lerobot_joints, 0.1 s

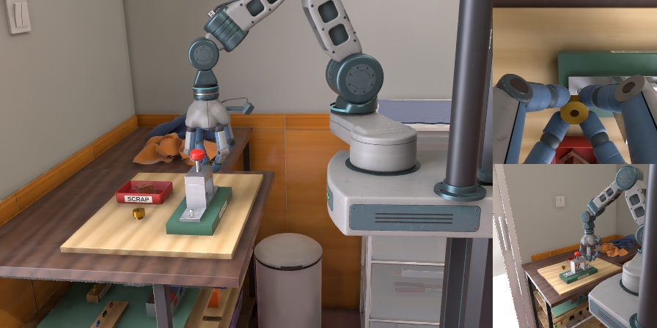R joints 71 -84 17 115 0 47 -30, 451 -77 106, 0 0 -100, 73 68 0, 21, tips 0 -20 156, 19 0 156, 0 19 156, -20 0 156. Torso joints 565. Base. Camera 194 1112 502, 14 -94 -31, -99 -13 -4
{"j1.pos": 70.8, "j2.pos": -84.1, "j3.pos": 17.4, "j4.pos": 115.5, "j5.pos": -0.2, "j6.pos": 47.3, "j7.pos": -29.8, "grip.pos": 13, "thumb_x.pos": 0.0, "thumb_y.pos": -20.1, "thumb_z.pos": 155.5, "index_x.pos": 19.3, "index_y.pos": 0.0, "index_z.pos": 156.2, "middle_x.pos": 0.0, "middle_y.pos": 19.4, "middle_z.pos": 156.3, "ring_x.pos": -20.3, "ring_y.pos": 0.0, "ring_z.pos": 156.1, "t1.pos": 565.0, "forward.pos": 0.0, "left.pos": 0.0, "turn_left.pos": 0.0}

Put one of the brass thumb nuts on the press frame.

{"j1.pos": 69.7, "j2.pos": -83.6, "j3.pos": 20.1, "j4.pos": 115.2, "j5.pos": -0.3, "j6.pos": 44.7, "j7.pos": -29.0, "grip.pos": 4, "thumb_x.pos": 0.0, "thumb_y.pos": -9.4, "thumb_z.pos": 150.0, "index_x.pos": -0.4, "index_y.pos": 0.0, "index_z.pos": 145.4, "middle_x.pos": 0.0, "middle_y.pos": -0.3, "middle_z.pos": 145.5, "ring_x.pos": -1.6, "ring_y.pos": 0.0, "ring_z.pos": 146.3, "t1.pos": 565.1, "forward.pos": 0.0, "left.pos": 0.0, "turn_left.pos": 0.0}
